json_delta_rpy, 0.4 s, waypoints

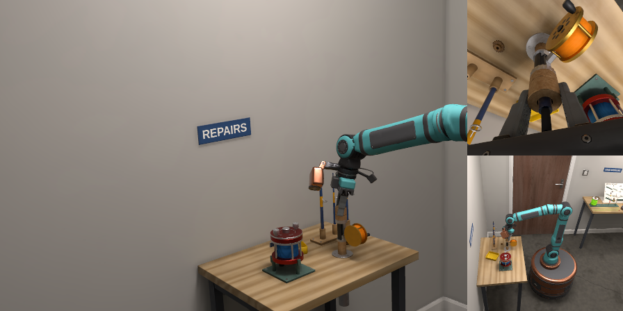R 569 140 161, 10 20 -98, -89 45 0, 37. Base. Camera -817 1087 722, 90 -37 -20, -40 -92 -8

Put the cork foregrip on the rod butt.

{"arm": {"position": {"x": 1.9, "y": -3.4, "z": -3.3}, "rotation": {"roll": 0.0, "pitch": 0.0, "yaw": -51.1}, "grip": 0.00}, "base": {"forward": 0.2, "left": 0.8, "turn_left": 0.0}}
